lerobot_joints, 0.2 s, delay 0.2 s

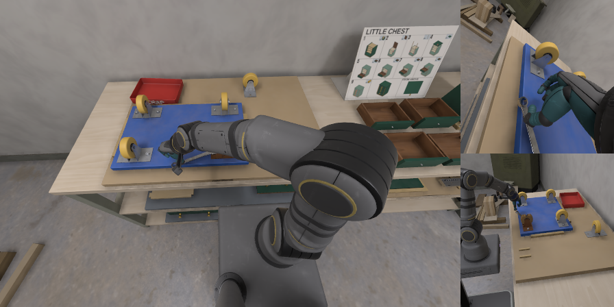R joints 8 2 56 124 21 18 -30, 318 335 81, 2 3 -100, 50 86 4, 17, tips 14 19 91, 14 61 91, 5 37 62. Torso joints 413. Base. Camera 8 156 591, 54 -3 -84, -5 -100 0
{"j1.pos": 7.9, "j2.pos": 1.9, "j3.pos": 55.8, "j4.pos": 124.0, "j5.pos": 20.5, "j6.pos": 17.6, "j7.pos": -30.0, "grip.pos": 21, "thumb_x.pos": 14.0, "thumb_y.pos": 18.9, "thumb_z.pos": 90.6, "index_x.pos": 13.8, "index_y.pos": 60.5, "index_z.pos": 91.5, "middle_x.pos": 5.2, "middle_y.pos": 36.7, "middle_z.pos": 62.0, "t1.pos": 413.1, "forward.pos": 0.0, "left.pos": 0.0, "turn_left.pos": 0.0}

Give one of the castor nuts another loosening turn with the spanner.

{"j1.pos": -2.2, "j2.pos": 1.8, "j3.pos": 54.8, "j4.pos": 124.5, "j5.pos": -41.6, "j6.pos": 22.0, "j7.pos": 55.0, "grip.pos": 22, "thumb_x.pos": 14.1, "thumb_y.pos": 18.3, "thumb_z.pos": 90.9, "index_x.pos": 13.6, "index_y.pos": 60.0, "index_z.pos": 91.4, "middle_x.pos": 5.2, "middle_y.pos": 36.9, "middle_z.pos": 61.9, "t1.pos": 413.1, "forward.pos": 0.0, "left.pos": -0.1, "turn_left.pos": 0.0}
